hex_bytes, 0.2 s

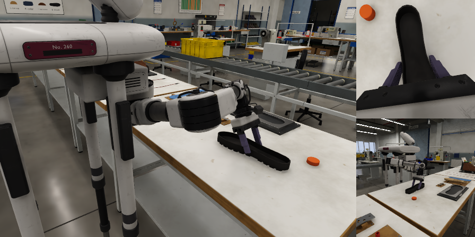R 290 442 777, 32 88 -36, -76 0 -65, 66. Base. Camera 1320, 1 39 92, 100 -2 0

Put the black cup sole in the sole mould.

80A8017E98008008007D2800800800
